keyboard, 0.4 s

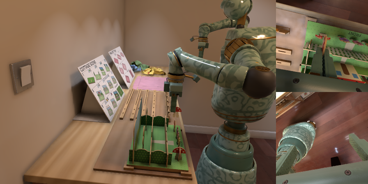R 486 229 1525, 1 100 0, 39 0 92, 110. L 159 332 772, 0 100 0, -10 0 -99, 2. Base. Camera 461, 1 32 95, 100 -3 0

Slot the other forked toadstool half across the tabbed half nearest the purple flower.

L> f5 x2
